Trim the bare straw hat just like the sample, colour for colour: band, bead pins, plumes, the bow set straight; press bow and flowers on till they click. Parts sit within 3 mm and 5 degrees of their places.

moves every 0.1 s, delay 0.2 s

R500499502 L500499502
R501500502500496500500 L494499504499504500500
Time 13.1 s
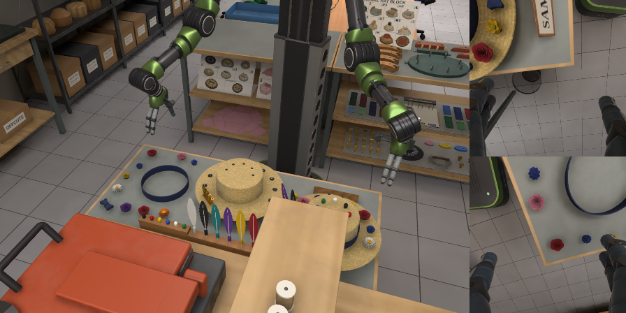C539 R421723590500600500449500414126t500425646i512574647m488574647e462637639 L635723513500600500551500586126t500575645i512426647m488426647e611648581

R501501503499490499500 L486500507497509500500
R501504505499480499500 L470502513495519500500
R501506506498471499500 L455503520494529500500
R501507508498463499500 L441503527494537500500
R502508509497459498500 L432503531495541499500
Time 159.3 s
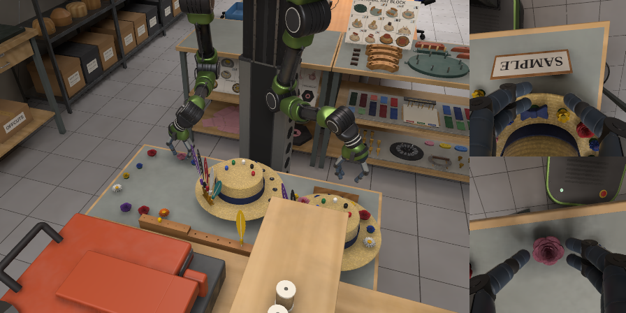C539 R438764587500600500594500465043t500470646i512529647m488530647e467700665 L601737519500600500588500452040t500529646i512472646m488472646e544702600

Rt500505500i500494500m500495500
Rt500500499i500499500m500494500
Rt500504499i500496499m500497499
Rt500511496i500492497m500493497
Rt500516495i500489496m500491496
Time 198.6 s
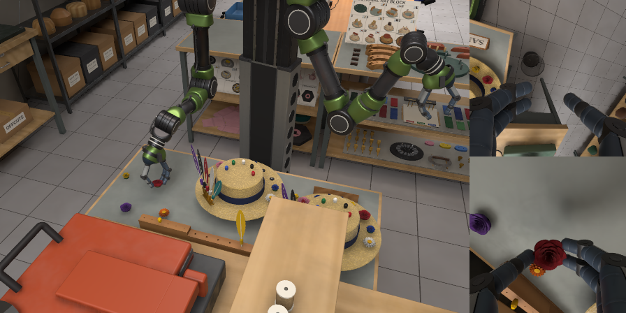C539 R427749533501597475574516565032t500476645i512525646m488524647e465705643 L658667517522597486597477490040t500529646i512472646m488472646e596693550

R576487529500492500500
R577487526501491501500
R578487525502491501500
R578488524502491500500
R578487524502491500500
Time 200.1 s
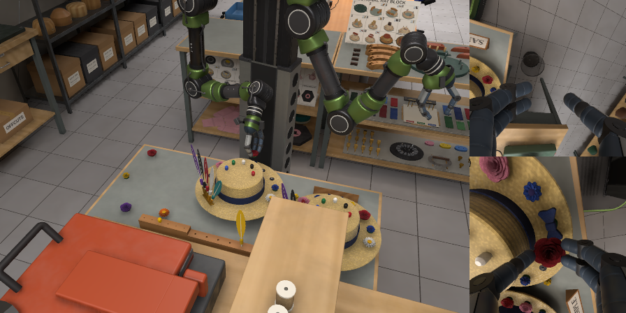C539 R520737554503599484545513588031t500476645i512525646m488524646e466705629 L658667517522597486597477490040t500529646i512472646m488472646e596693550

R521516463509493502500
R510515480
hold
hold
hold
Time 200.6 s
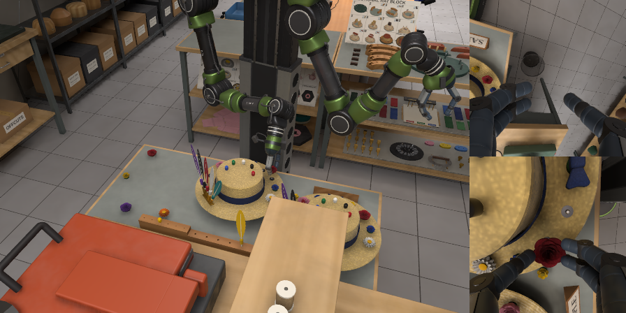C539 R532743537499600500535500594031t500476645i512525646m488524646e479702615 L658667516522597486597477490040t500529646i512472646m488472646e596693550

hold
hold
R500506501
R500511502
R499514502
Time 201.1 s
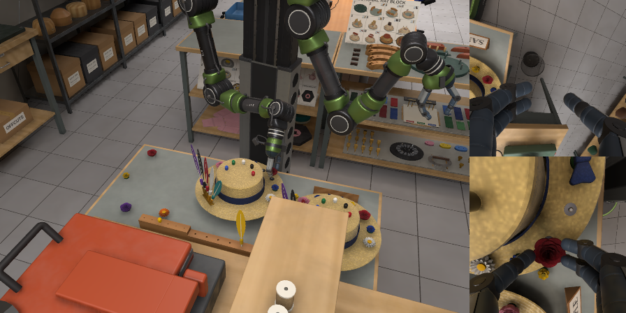C539 R532744537500600500535500594031t500476645i512525646m488524646e479702615 L658667516522597486597477490040t500529646i512472646m488472646e596693550

R499512502
R499509502
R500507501500500499500
R500505501t500514496i500487496
R499506501
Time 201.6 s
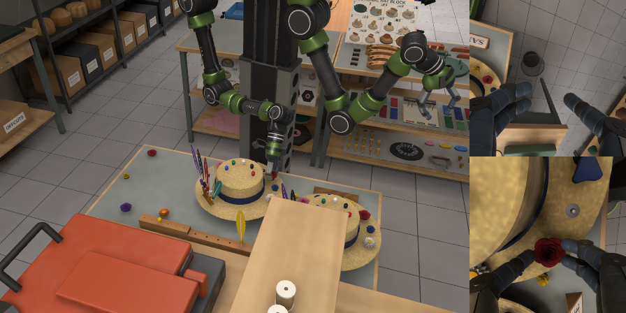C539 R532749537500600499535501594031t500476645i512525646m488524646e479703616 L658667516522597486597477490040t500529646i512472646m488472646e596693550

hold
hold
hold
R499501502t500507498i500494499m500494499
R499500502t500501500i500500501m500500501
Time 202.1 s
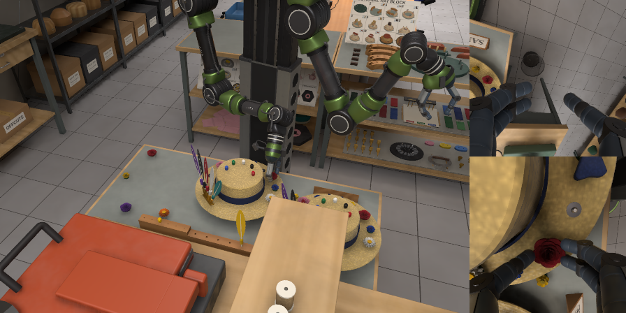C539 R533750537501600500535500594031t500475645i512524646m488523646e478703616 L658667517522597486597477490040t500529646i512472646m488472646e596693550

R499499502t500499500i500502500m500502500
R499498502t500498500i500503500m500503500
R499493501t500497500i500504500m500504500
R499487501t500501500i500500499m500500499
R499483501t500493500i500506500m500507500
R499484501m500507500
